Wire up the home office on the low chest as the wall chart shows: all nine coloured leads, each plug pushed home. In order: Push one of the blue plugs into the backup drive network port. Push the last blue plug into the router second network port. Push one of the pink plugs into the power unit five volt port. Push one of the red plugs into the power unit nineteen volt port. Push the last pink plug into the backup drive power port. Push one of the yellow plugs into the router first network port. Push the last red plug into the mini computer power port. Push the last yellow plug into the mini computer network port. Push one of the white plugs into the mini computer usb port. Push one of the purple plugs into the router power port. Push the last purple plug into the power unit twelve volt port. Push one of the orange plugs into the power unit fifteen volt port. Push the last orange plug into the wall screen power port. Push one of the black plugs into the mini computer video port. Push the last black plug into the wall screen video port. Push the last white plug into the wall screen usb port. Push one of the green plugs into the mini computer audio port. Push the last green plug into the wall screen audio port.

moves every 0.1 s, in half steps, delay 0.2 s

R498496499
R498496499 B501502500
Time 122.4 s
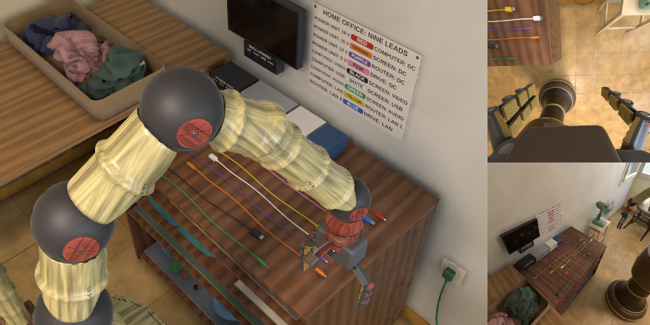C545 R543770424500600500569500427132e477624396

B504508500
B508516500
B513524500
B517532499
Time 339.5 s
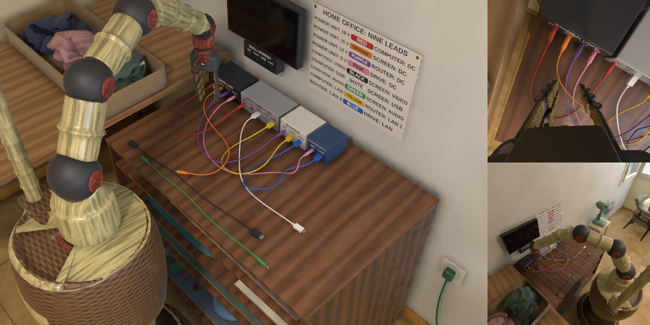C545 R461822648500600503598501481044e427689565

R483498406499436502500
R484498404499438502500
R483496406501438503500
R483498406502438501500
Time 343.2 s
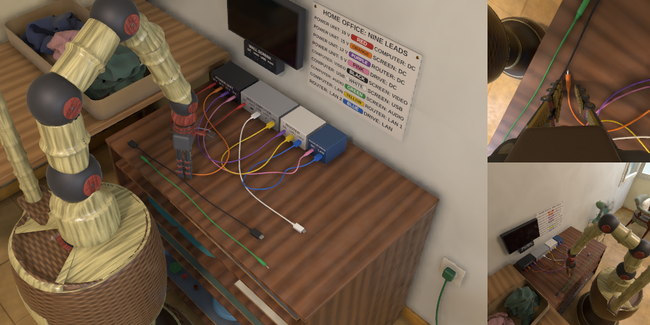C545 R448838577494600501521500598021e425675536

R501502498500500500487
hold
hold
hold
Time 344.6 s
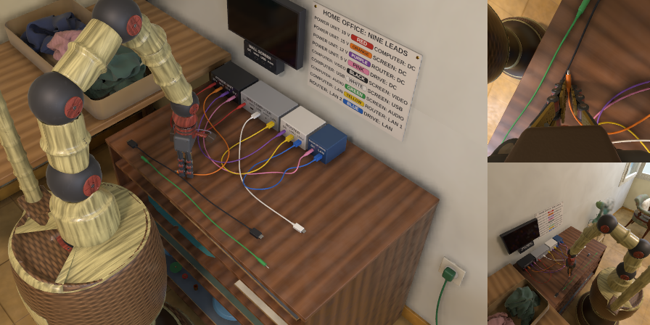C545 R448838577494600500521501598010e426676536

hold
hold
hold
hold
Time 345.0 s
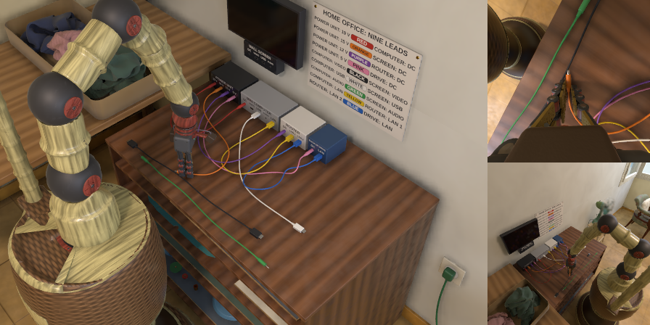C545 R448838576494600501521500598010e426676536

R497482501501502498500
R491466505501506498495
R472454514501516498500
R451456523500526500500
R432456539499536502500
R417456548501544503500
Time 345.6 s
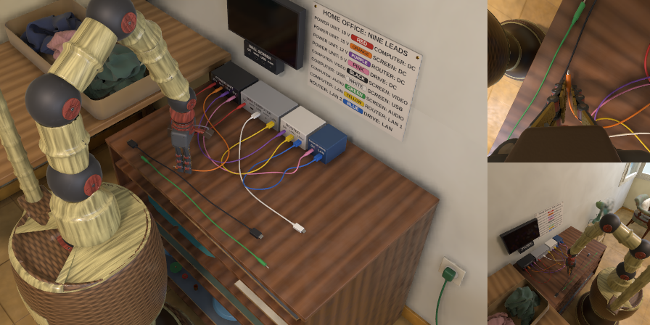C545 R444832579495600502528500596010e420671533

R411456552501550503500
R409454553501552503500
R408454550501552503500
R409452553503552503500
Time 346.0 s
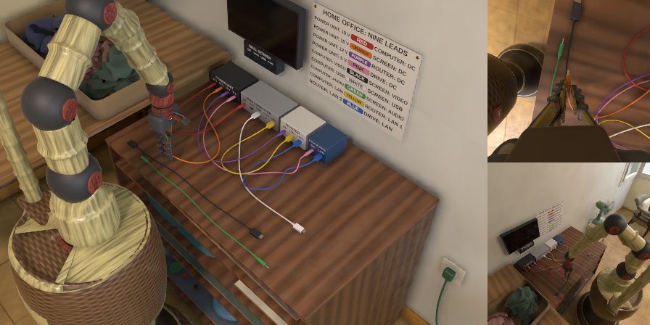C545 R425822590496600504560500580009e409666533

R410452555503552503500
R414452560503554503500
R431454567501558503500
R457456573501562503500
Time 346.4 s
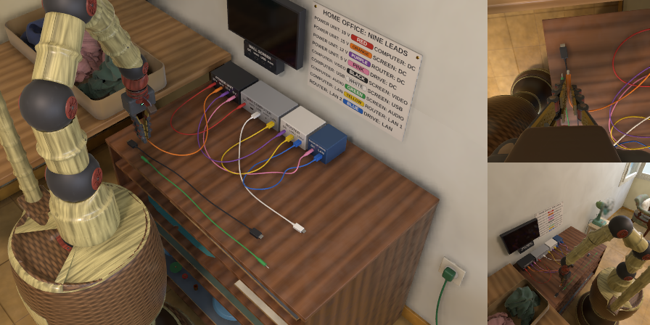C545 R407813602497600506585499553009e400662532

R498462582501560503500
R538470585502558501500
R569480579502550501500
R586486570503542499500
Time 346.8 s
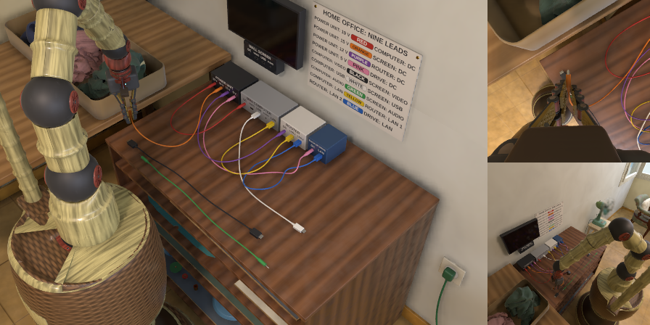C545 R403807615499600507598500518009e399663539

R592488565503536499500
R595488563503536499500
R595490563501536498500
R595490563502534496500
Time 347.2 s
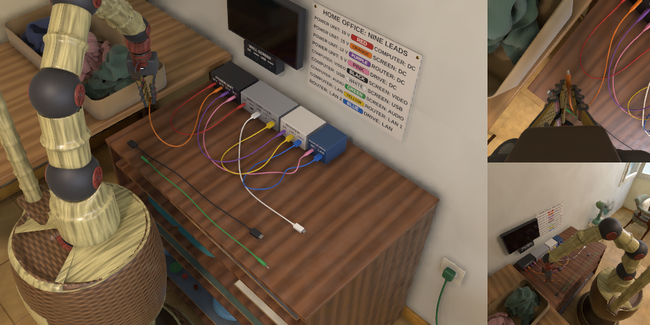C545 R423804632500600507599501485009e406668548

R595490563502534496500
R595490563503536497500
R595490563501536498500
R593490563501534498500
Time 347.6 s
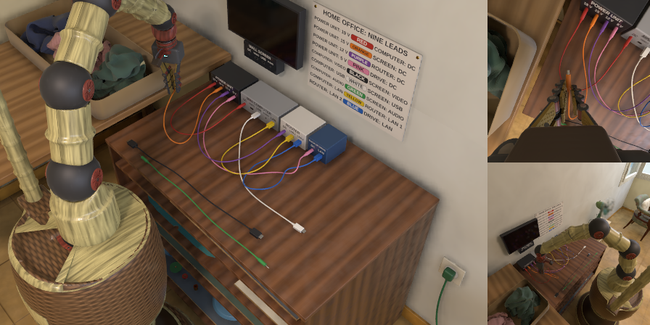C545 R443803646503600507592500461009e415675557

R593490563501534498500
R593490563503536497500
R594490565503534497500
R593492563503532499500
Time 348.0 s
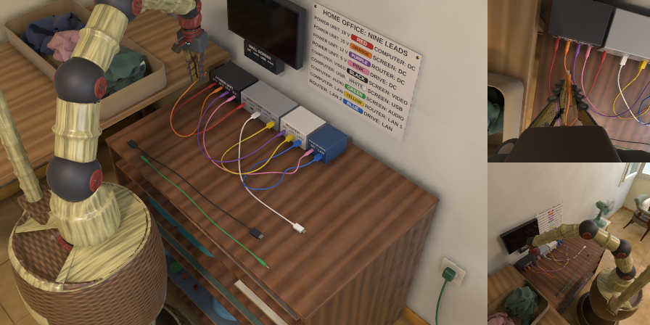C545 R462802659504600505579500439009e425685567

R583498561501522498500
R574502557501512498500
R559504551
R548504542503502499500
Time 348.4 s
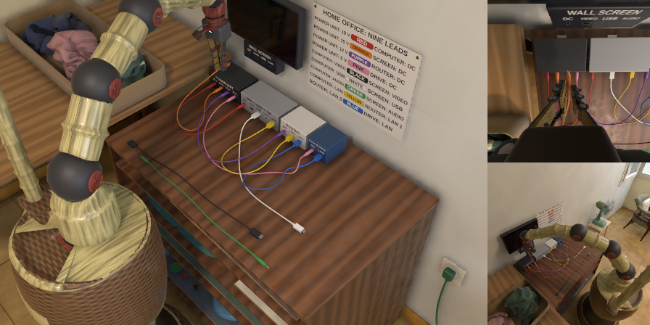C545 R479801672505600504568499427009e434701577

R532502528
R519498517
R510496506
R507494503
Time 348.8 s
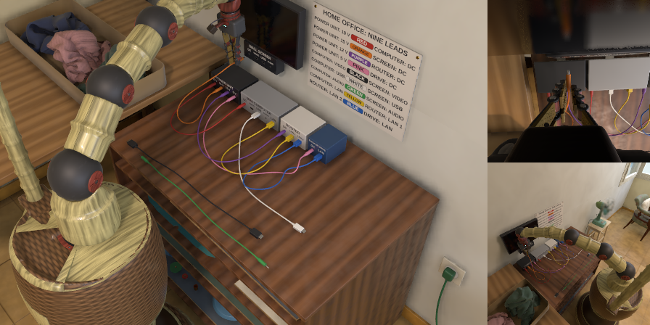C545 R487803679506600505568500426009e439712582

hold
hold
hold
hold
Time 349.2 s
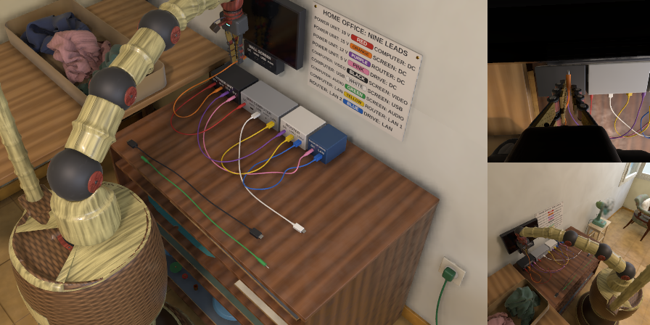C545 R488803680506600505568500426009e439713582

hold
hold
hold
hold
R498496495
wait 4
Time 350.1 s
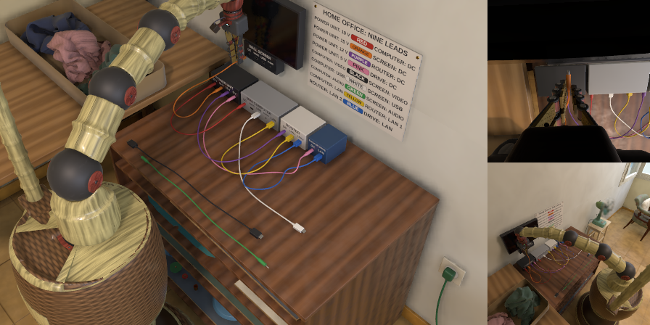C545 R488803680506600505568500426009e439713582

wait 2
R501494498
R504494502
R505496504
R505498504
R505496504503500499500
R507494503
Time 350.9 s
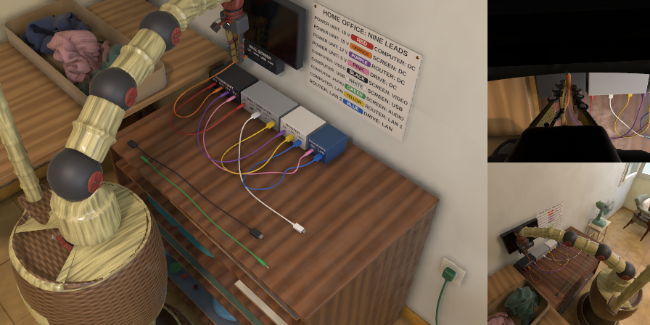C545 R489803681506600505568500426009e440716583

R508494501
R507496503
R507494503
R509494504503500499500
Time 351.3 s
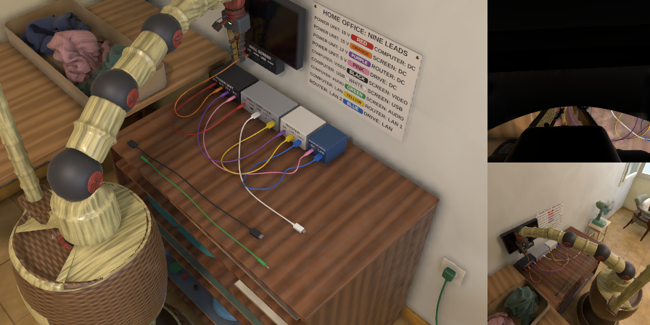C545 R490802682506600506568500426009e441718584

R510494506503500497500
R512494507
R512494507
hold
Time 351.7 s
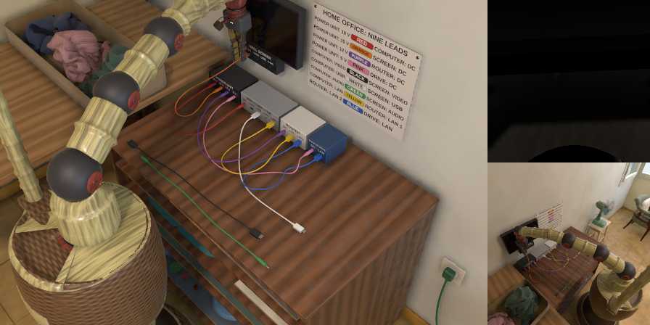C545 R491802683506600505568500426009e441721585

hold
hold
R504494500
R503494499
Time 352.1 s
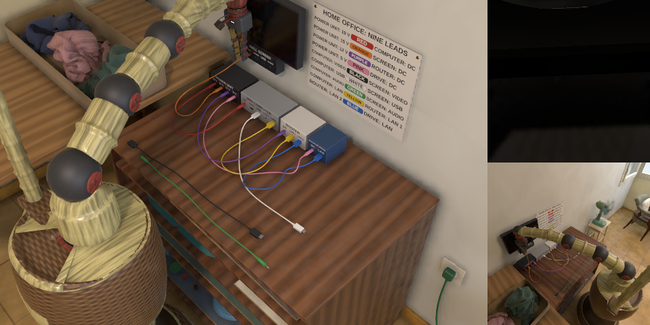C545 R492802684506600505568500426009e442723586

R502496496503500499500
R500496496
R500496496500500500500
R500496496500500500510
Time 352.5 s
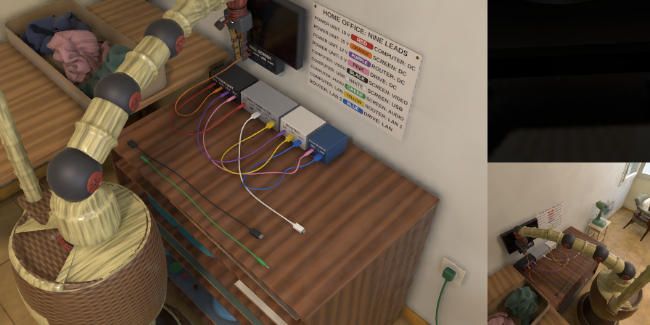C545 R492802684506600506568500427009e442721585

R500496496500500500507
hold
hold
hold
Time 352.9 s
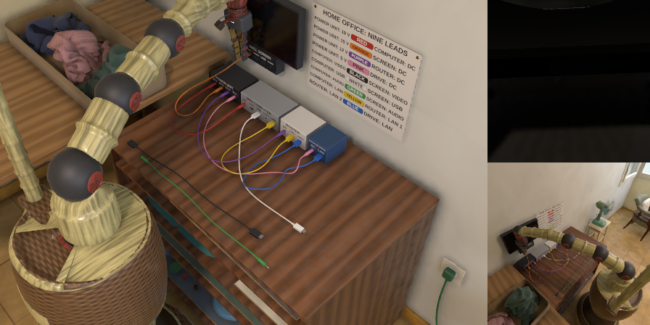C545 R492802684506600506568500427018e442722585

hold
hold
hold
R495480491
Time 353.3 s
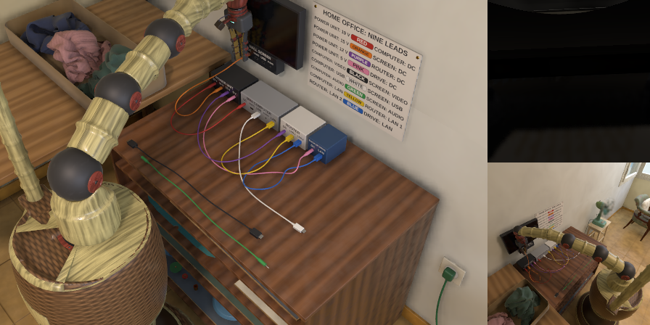C545 R492802684506600506568500427017e442721585

R490464487500500500527
R478458476
R464470461
R448480448500498500500
R434488440500494500500
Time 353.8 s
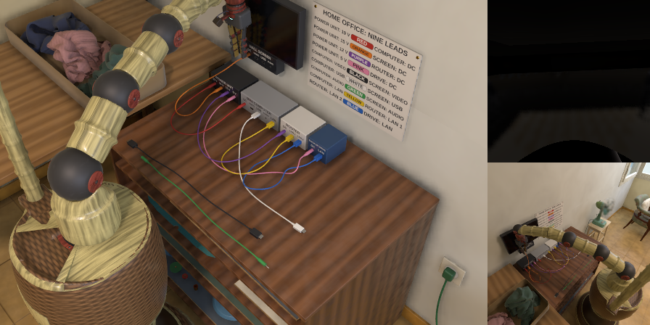C545 R489797681506600506568500426017e439710581

R424500432499484502500
R418510427499470502500
R414520425497456503500
R411524428497446503500
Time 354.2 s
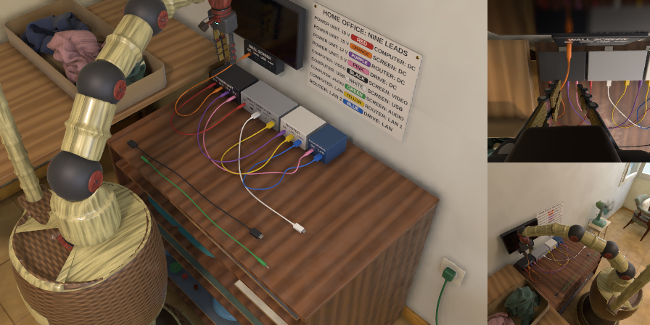C545 R475797669506600507573500432043e430691571

R413528429495442502500
R413528429495442502500
R413528427495442502500
R415528428497442503500
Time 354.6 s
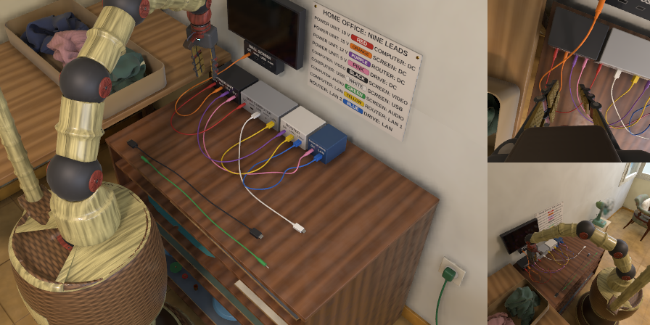C545 R457803655503600506593499464044e422681563

R414530430497442501500
R413530429497442501500
R413530429496442500500
R413528429496442500500
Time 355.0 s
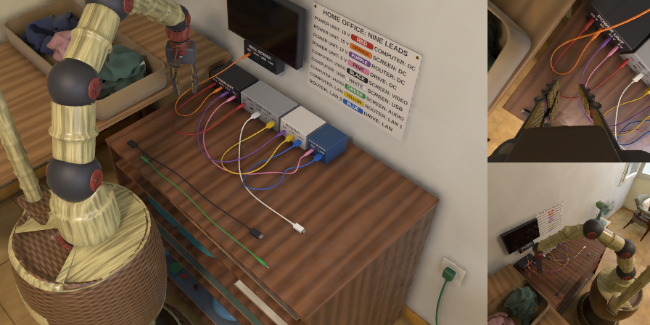C545 R438810639501600505600499509044e414675557

R414528430496442500500
R415528428496442500500
R415532428496444500500
R416534430497446501500
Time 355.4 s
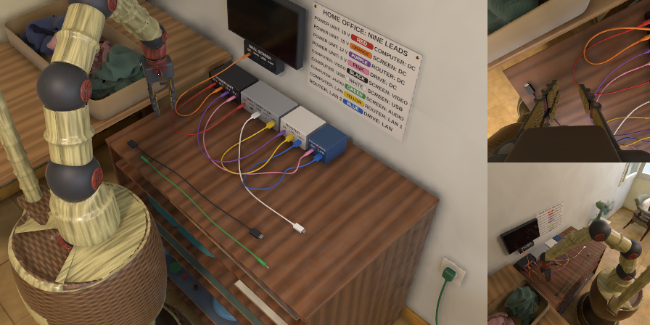C545 R420817625500600502587499549044e406672552

R424542438497458501500
R437548448498472499500
R457546463498484499500
R473536476499494502500
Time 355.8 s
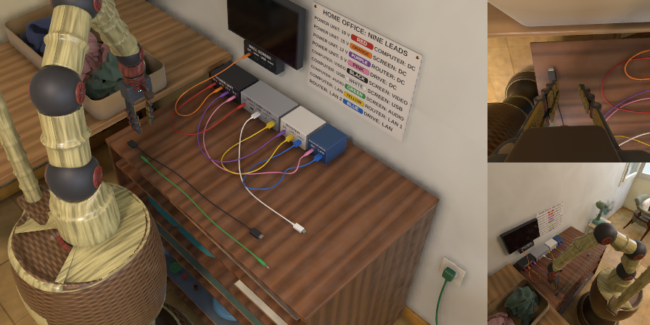C545 R406824614501600501570499572044e399672550

R486518488
hold
hold
hold
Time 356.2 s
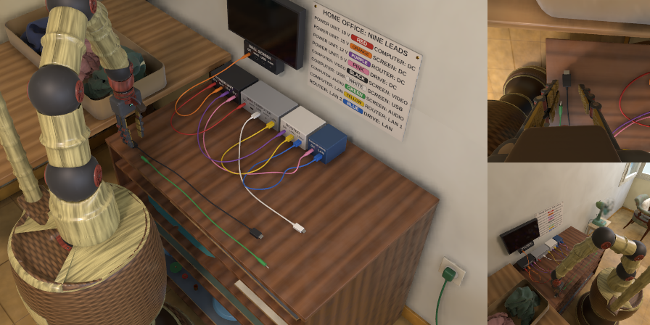C545 R400831610500600500566500575044e397675552

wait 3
R501498498
hold
hold
R501496498
hold
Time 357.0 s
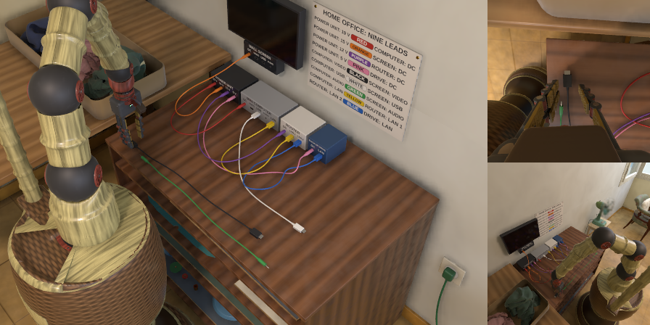C545 R401831610500600500567500575044e398675552

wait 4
R496504498500502500484
R494510498500504500500
R495516496500504500500
R497516497500504500500
R499514497
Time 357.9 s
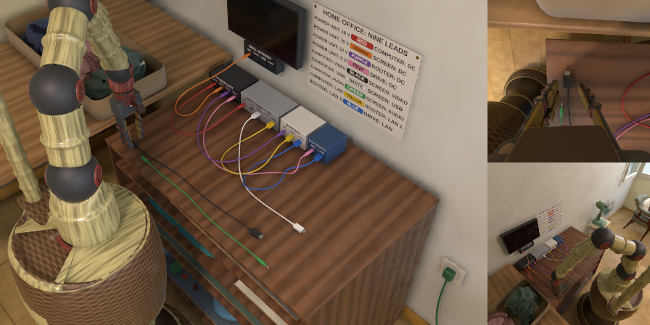C545 R400834610500600500568500573044e397676554

R501510498
hold
hold
hold
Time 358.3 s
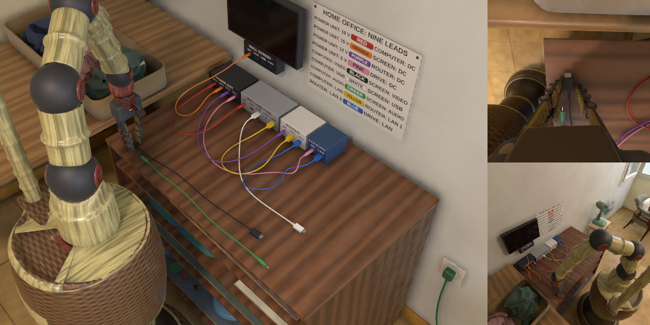C545 R400837610500600500569500573028e397678555

R499496497500500500492
hold
hold
hold
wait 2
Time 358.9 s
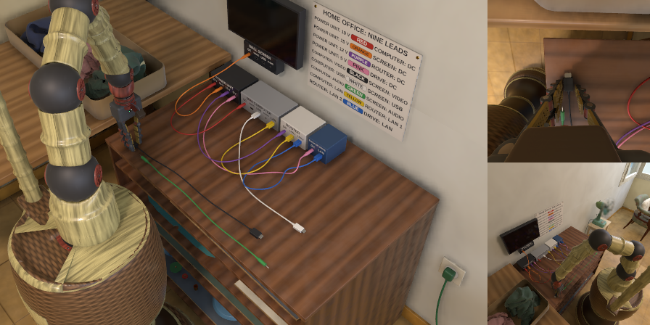C545 R400837610500600500569500573025e397678555

R502498501
R507498505
R508496506
hold
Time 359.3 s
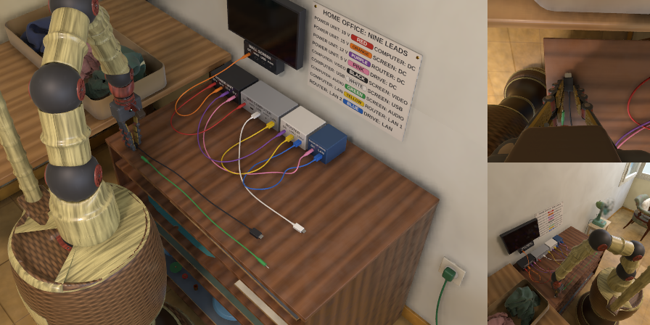C545 R400837610500600500569500573021e398678556

hold
hold
hold
hold
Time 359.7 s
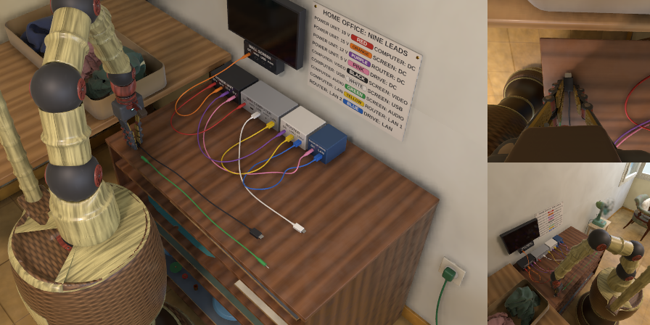C545 R401837611500600500569500572021e398678556

R498500499
R498504499
R499508497
R501510498
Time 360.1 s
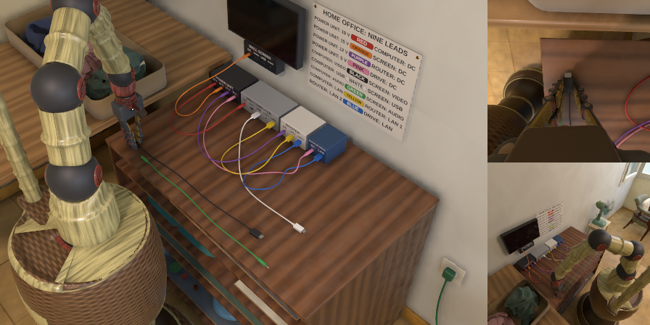C545 R401837611500600500569500573021e398678556

R501512498
R501512498
R501496498
hold
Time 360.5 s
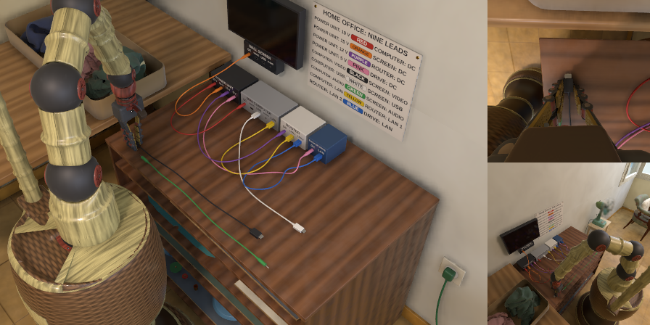C545 R401838611500600500569500573021e398679557

hold
hold
hold
hold
R499498497
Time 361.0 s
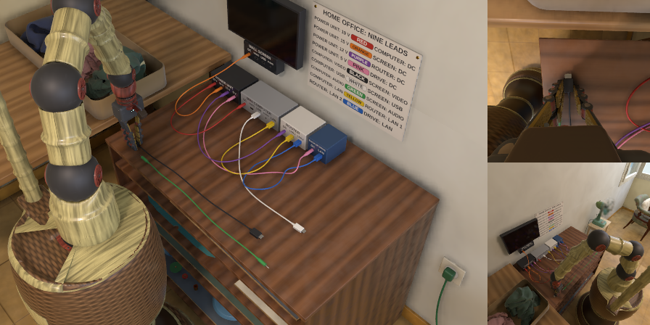C545 R401838611500600500569500572021e398679557

R499500497500500500495
hold
hold
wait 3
R502482496
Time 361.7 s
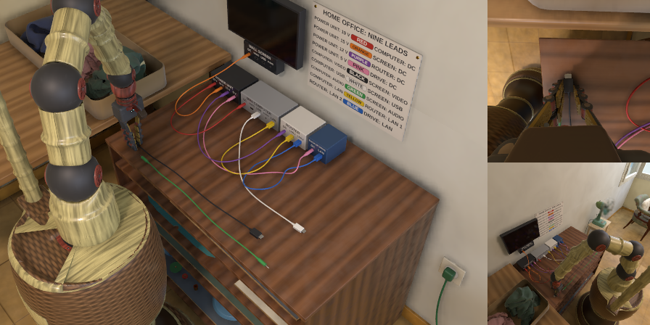C545 R401838611500600500569500572020e398679557

R507464499500504500490
R526446506502516501500
R547440511500528500500
R570438518500538500500
R586440523500548500500
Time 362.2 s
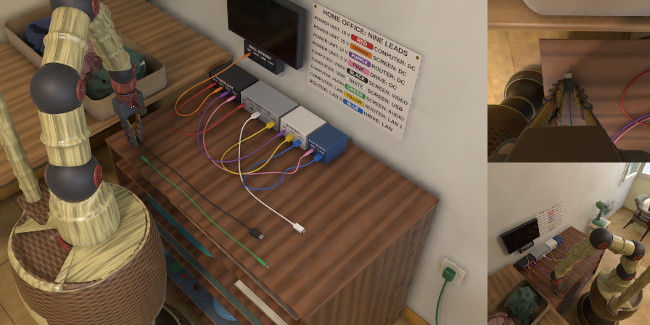C545 R404831612500600500574500567020e400674552

R596454525499554497500
R603468528499558497500
R607486529499560497500
R609494530501562498500
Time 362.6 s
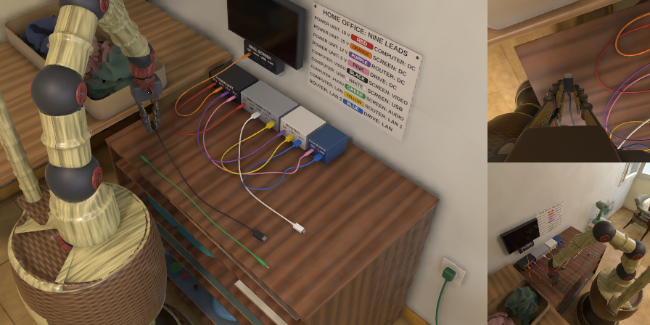C545 R425820618500600500594500534020e409672550

R607500529501562498500
R607498529501562498500
R609498530501562498500
R610498528501562498500
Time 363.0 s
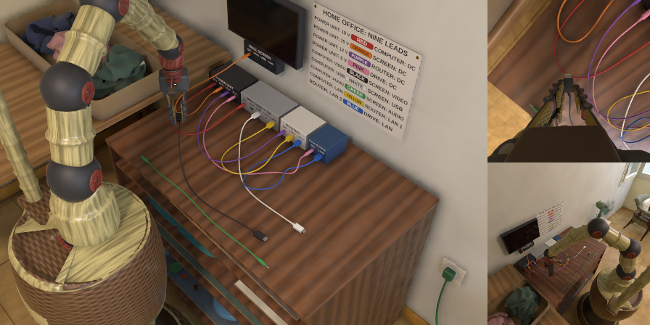C545 R447820624499600500600501491020e420677554

R609498530501562498500
R607498529502560496500
R601500527502558496500
R591506525501552498500
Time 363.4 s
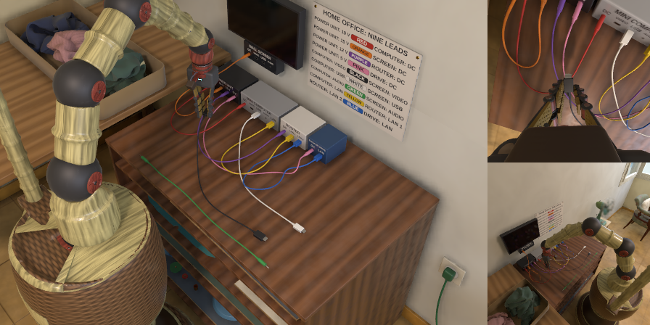C545 R469820631499600500586501449020e432684559

R574524526501536498500
R556544526501522498500
R536552522501510498500
R524546516
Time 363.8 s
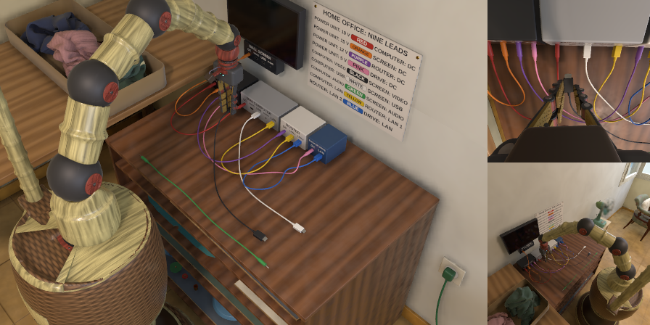C545 R485825637499600500569500427020e441694564

R516528513
R512510512
R510498508
R507496505
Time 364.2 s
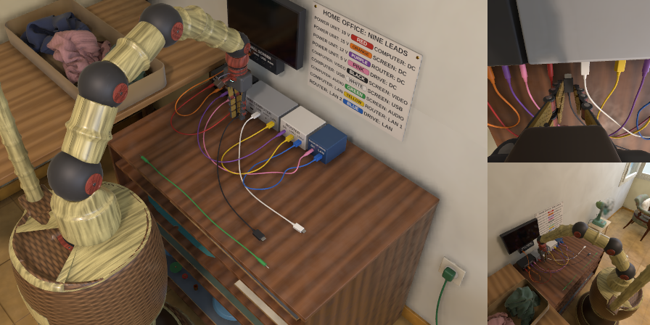C545 R490832640500600500568500426020e444701567

R504496502
hold
hold
hold
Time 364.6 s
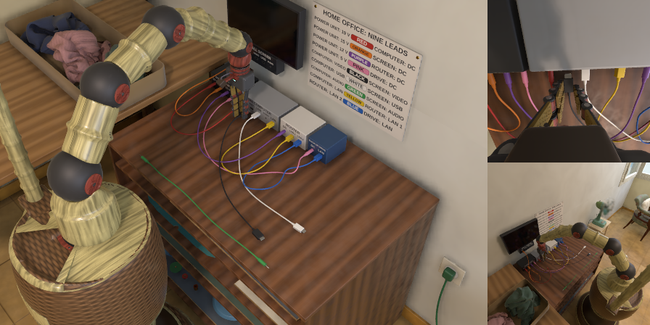C545 R491832641500600500568500426020e445702568

hold
R500496500
R505496504
R508496506
R508496506
R508494506
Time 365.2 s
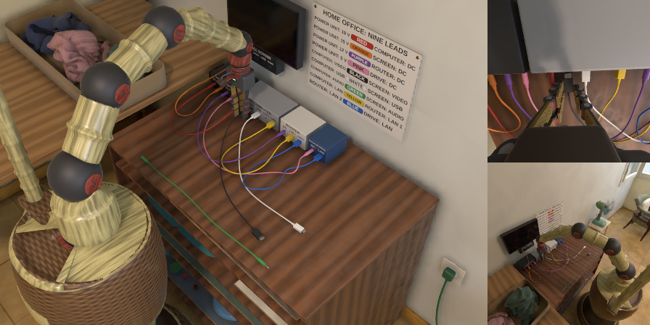C545 R492832642500600500568500427020e445703568

R508494506
R508496506
R508496506
R508494506
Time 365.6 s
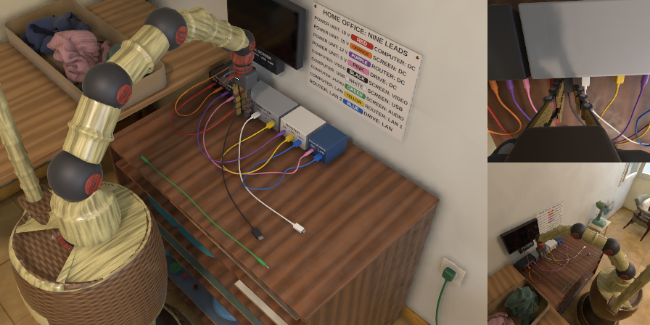C545 R493832644500600500568500427020e446704569

R511494509
R511494511
R514494512
R514494512
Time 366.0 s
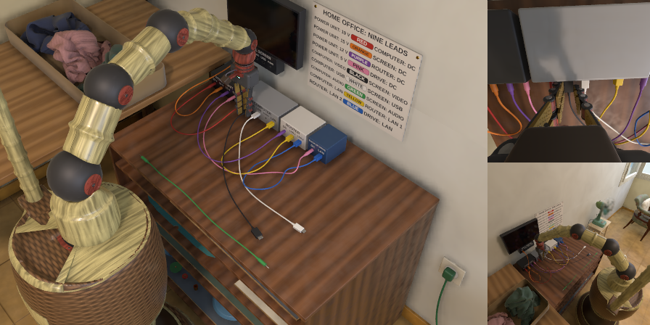C545 R494832644499600499568500426020e447706570

R512494512
hold
R506494507503500497500
hold
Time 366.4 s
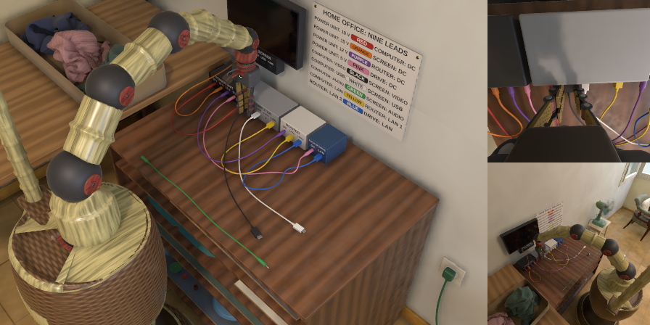C545 R495832645499600499568500426020e447707571

hold
R505494504
R504496502
R500496500
R499496497
hold
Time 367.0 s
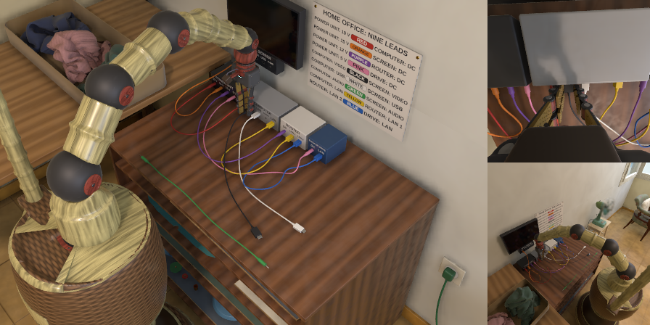C545 R495832645500600500568500426020e447706570

R499496497500500500510
R499496497500500500506
hold
hold
